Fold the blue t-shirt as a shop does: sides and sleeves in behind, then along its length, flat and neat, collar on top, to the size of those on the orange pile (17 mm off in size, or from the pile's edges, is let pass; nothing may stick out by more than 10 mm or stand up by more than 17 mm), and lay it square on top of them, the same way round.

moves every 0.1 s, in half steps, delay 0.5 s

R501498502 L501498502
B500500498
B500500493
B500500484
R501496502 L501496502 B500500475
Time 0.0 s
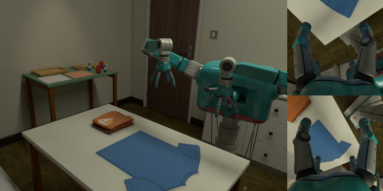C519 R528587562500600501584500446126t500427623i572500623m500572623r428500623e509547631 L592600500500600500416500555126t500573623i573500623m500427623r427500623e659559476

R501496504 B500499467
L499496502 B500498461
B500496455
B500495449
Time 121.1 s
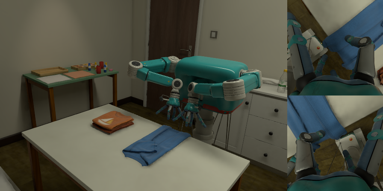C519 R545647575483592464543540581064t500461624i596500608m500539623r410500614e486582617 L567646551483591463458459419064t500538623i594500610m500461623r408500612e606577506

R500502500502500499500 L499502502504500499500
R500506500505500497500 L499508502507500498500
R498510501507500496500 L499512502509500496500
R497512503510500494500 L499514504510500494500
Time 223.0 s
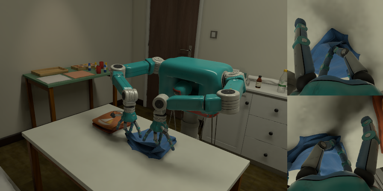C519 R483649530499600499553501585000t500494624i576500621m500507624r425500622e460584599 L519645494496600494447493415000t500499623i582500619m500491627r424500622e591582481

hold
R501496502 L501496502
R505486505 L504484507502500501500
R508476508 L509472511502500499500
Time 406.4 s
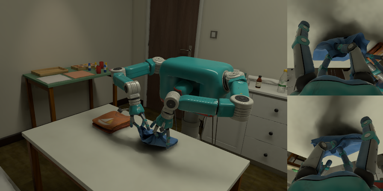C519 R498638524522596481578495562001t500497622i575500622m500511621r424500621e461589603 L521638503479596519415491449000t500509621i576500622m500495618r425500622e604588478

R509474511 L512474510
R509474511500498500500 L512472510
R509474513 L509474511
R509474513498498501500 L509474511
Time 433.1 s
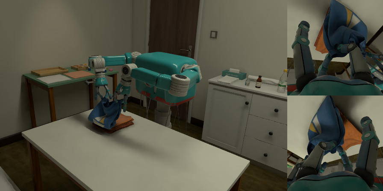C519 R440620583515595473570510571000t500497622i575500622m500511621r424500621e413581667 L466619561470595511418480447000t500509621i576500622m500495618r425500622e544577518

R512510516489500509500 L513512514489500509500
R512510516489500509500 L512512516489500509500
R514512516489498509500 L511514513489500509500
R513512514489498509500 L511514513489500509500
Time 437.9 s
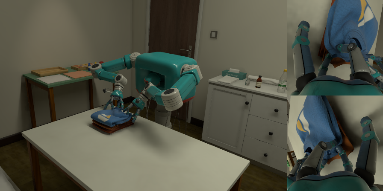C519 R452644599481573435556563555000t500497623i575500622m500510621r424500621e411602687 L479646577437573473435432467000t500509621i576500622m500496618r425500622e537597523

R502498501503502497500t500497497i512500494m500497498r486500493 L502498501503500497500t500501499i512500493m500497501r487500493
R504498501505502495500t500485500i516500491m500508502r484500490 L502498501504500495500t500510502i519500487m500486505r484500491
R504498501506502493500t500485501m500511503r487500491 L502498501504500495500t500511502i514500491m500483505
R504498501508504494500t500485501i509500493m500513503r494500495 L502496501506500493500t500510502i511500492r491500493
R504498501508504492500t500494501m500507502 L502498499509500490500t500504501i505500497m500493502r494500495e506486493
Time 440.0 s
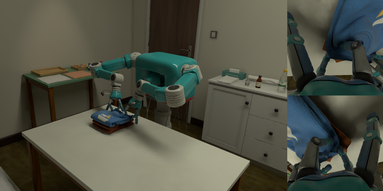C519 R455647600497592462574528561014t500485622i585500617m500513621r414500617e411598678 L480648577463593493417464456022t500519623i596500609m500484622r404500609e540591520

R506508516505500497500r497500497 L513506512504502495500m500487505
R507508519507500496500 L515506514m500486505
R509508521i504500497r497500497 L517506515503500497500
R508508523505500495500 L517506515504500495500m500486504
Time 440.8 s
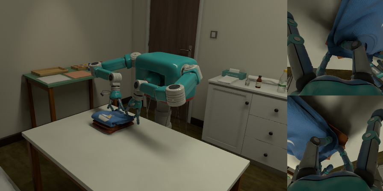C519 R456647603504596473577514562020t500482623i591500613m500515623r409500613e412597677 L483649579473596501414477454024t500521623i596500609m500483622r404500609e540590520

R511506522505500497500 L517504515503500497500t500494498m500510497
R511506522505500497500 L517504515
R509508519505500497500t500499499i501500499m500505500r496500497 L517504515t500493498
R509508519 L515504514501500496500t500493498
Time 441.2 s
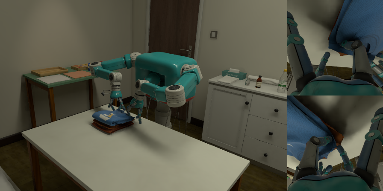C519 R457648606506597475578512562021t500481624i594500610m500515623r409500613e411597678 L486649581475597503414479454038t500522624i596500609m500471626r404500609e540591520

R509508519505500497500i501500499 L515504514t500492498m500501500
R508506517t500503499r497500497 L513504512503502497500
R506506514t500505499r497500497 L512506510t500493498
R505506512 L510506509t500493498
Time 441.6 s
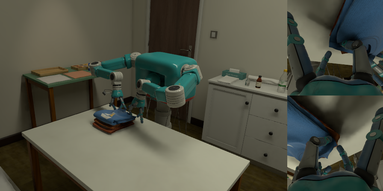C519 R459647609507597476578510562020t500481624i595500610m500515623r409500613e411597680 L489649584476597505414481453031t500523624i596500609m500479624r404500609e540592520

R506506510t500507498 L507506506501500496500
Rt500507498 L505506505
R503506505503500497500t500508498
R503506505 Lt500494498
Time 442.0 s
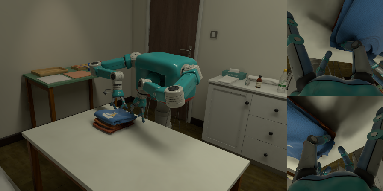C519 R460647612508597477578509562029t500476624i596500609m500519623r406500611e411597681 L491648586477597506414482453027t500521623i596500609m500480623r404500609e540593521

Rt500507498 L505506504
hold
Rt500505499 Lt500496499
hold
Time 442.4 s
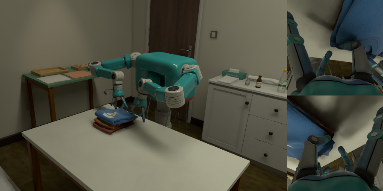C519 R461647613507597477578509562028t500478623i596500609m500520623r407500611e411597681 L491648587477597506414482453026t500520623i596500609m500480623r404500609e540593521

Rt500502500 Lt500497499
Lt500498500
R503508505t500501500 Lt500499500
Rt500500501
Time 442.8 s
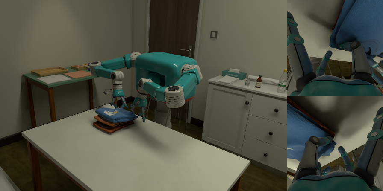C519 R461647613508597478578508562024t500482622i596500609m500520623r407500611e410597682 L491648587477597506413483453024t500518622i596500609m500480623r404500609e540593521

Rt500500501 Lt500499500
Rt500500501 Lt500499500
Lt500499500
Rt500501500
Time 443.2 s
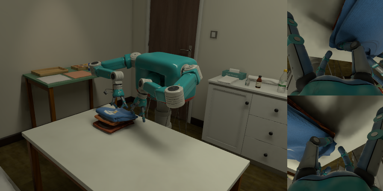C519 R461647613508597478578508562023t500483622i596500609m500520623r406500611e410597682 L491648587477597506413483453024t500517622i596500609m500480623r404500609e540593521

hold
Rt500502499
hold
Rr497500497
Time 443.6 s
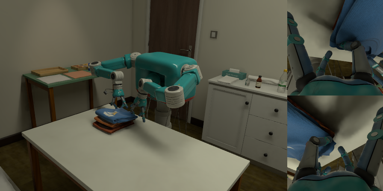C519 R461647613508597478578508562025t500481623i596500609m500520623r406500611e410597682 L492648587477597506413483453026t500519623i596500609m500480623r404500609e540593521

Rt500502499 Lt500496499
R503506505
R503504505502500501500 L505502504
R503500505t500503499 L505498504499500498500
R503494505502500501500 L505494504496500499500
R503486505501502502500 L505486504
R501478502498502506500 L503478503496500501500
R501474502498500506500t500499500 L504474501495500503500t500502500
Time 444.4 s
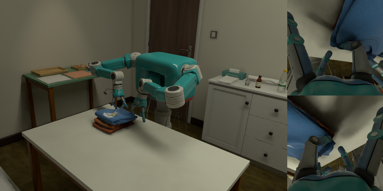C519 R461647613508597478578508562027t500479623i596500609m500520623r406500611e410597682 L492648587477597506414483453027t500520623i596500609m500480623r404500609e540593521

R499470502499500504500t500498501 L504470501493500502500
R498466501498502506500 L502464499494500500500e489470503
R496464501497502510500 L501460496492498500500e486464504
R494460498497500512500 L498458491489496501500e486462506
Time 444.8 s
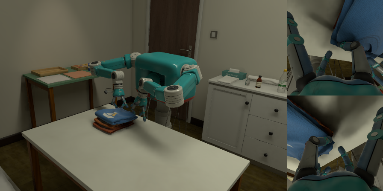C519 R461647614507597479578508562025t500481622i596500609m500520623r406500611e410596681 L492648587478597504413482453024t500517623i596500609m500480623r404500609e539592521

R488454492497502512500 L494454484489496503500
R480452488499502512500 L490450476489496501500
R475452485499502512500 L485448471487496501500
R473454484497502512500 L482452468487496501500
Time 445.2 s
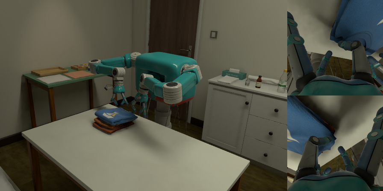C519 R461640614503597477578512561025t500480623i596500609m500520623r406500611e410592680 L493641587477597500414479454025t500519623i596500609m500480623r404500609e536587522

R472458482497502512500 L481456466489496501500
R470464479499502512500 L481462466489496501500
R470468475500502508500 L477468464492496500500
R468472472500502506500 L475472464494494498500
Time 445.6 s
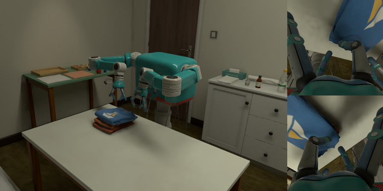C519 R458631612494597475577520560026t500480623i596500609m500520623r406500611e410584677 L491631583476597491415475453026t500519623i596500609m500480623r404500609e535578522

R469476471502502507500 L475476462494494498500
R471480471502500507500 L475480462494496498500
R474484474500500506500 L478484467
R477488479 L480488474496498501500
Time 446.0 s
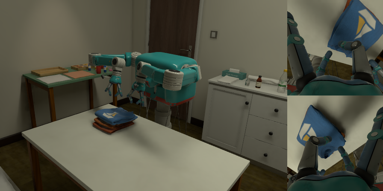C519 R451622608485595474576528559026t500480623i596500609m500520623r406500611e410578676 L487622576476595482417470453026t500519623i596500609m500480623r404500609e536571522

R482490483499502504500 L485490479
R489494489 L491492487498498499500
R495496495 L498496493
hold
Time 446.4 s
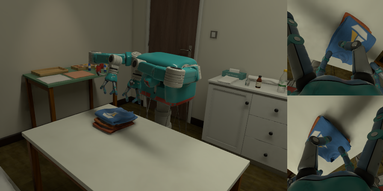C519 R444617602480595476575531558026t500480623i596500609m500520623r406500611e411574673 L481617567478595477418469451026t500519623i596500609m500480623r404500609e538568522

hold
hold
Rt500496502i498500502m500504502r499500499
Rt500481505i492500506m500519505r505500504
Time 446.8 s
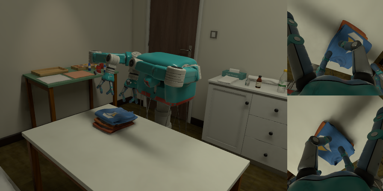C519 R440615598478594476575533558026t500480623i596500609m500520623r406500611e411573671 L478615562478594475419468451026t500519623i596500609m500480623r404500609e538567522

Rt500466504i484500511m500538504r513500509
Rt500458499i480500512m500546499r518500510
Rt500465495i483500509m500537495r515500507
Rm500522495r508500503
Rt500489497
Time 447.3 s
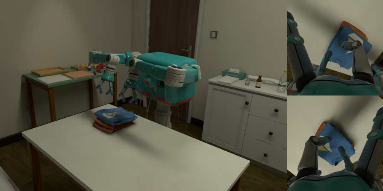C519 R439615597478594475575533558030t500478624i596500609m500521624r407500611e411573671 L477615562478594475419468451026t500519623i596500609m500480623r404500609e538567521

hold
hold
R504498499502502499500t500501500 L502496499
R507500498503506497500t500501500 L507494498499500502500
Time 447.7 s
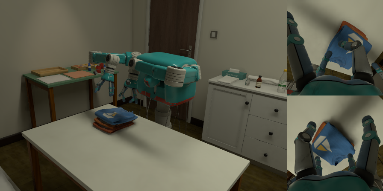C519 R439615597478594475575533558119t500434625i576500621m500566625r426500624e411573671 L478615562478594475419468451026t500519623i596500609m500480623r404500609e538567521

R510502494504510495500 L510494494501500502500
R510504493504512495500 L512494493501500502500
R513508491504514493500 L515494490503500503500
R518510488505516491500 L516492488503500505500
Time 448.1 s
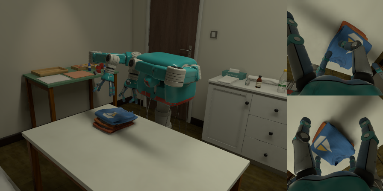C519 R439615597478594476575532558126t500426623i573500623m500572623r427500623e411573671 L478615562478594475419468451026t500519623i596500609m500480623r404500609e538567521

R520512487505518489500 L518492486503500505500
R520514487506520487500 L518492486503500505500
R520516487508520488500 L516492486
R521516485508520488500 L516494486503500503500
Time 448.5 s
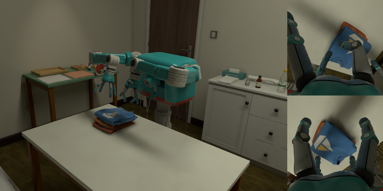C519 R441617596480596480581528552126t500428623i573500623m500572623r427500623e413574668 L479614560477594476419467451026t500519623i596500609m500480623r404500609e541567520

R521518485505520489500 L516494486503498505500
R521518485505520489500 L516494486503498505500
R521520485505520491500 L516494488503500505500
R521522485504518495500 L516494488503500503500
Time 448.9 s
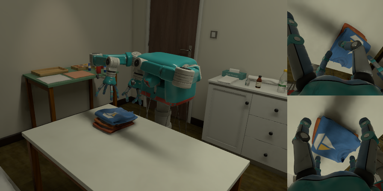C519 R446620593487598487589517541126t500428623i573500623m500572623r427500623e415576663 L483613557473594478421466450026t500519623i596500609m500480623r404500609e547567517

R523524486503516497500 L514494487503500503500
R523524486503516497500 L514494487503500503500e531496494
R523526486501518496500 L513496489503500503500e531496494
R523528484501518496500 L511496489505500505500e530500496
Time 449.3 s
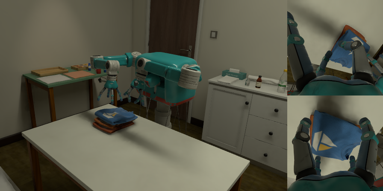C519 R450625590494600494596507527126t500428623i573500623m500572623r427500623e418580657 L486612554470593480422464448026t500519623i596500609m500480623r404500609e554567515

R521528485503516497500 L511496489
R518526486502514499500 L511494491503500503500
R518524488501512498500 L508494492503500503500
R517520490501510498500 L506496493
